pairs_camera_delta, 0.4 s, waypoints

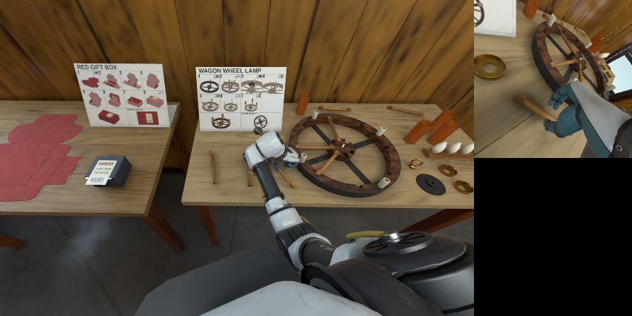R 191 36 819, -1 66 75, 87 -36 34, 28, tips 15 25 125, 23 69 125, 6 68 125, -10 40 64, -22 40 58. Base. Camera 1503, 0 -62 -78

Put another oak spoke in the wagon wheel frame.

position x=-65 y=-43 z=+24 rotation rx=+1.5 ry=+8.9 rz=+9.9 grip=-1 thumb thumb_x=+0 thumb_y=+0 thumb_z=+0 index index_x=+0 index_y=-2 index_z=+0 middle middle_x=+0 middle_y=+1 middle_z=+0 ring ring_x=+0 ring_y=+0 ring_z=+2 little little_x=+1 little_y=-1 little_z=+2 | base forward=+0 left=+0 turn_left=+0.0
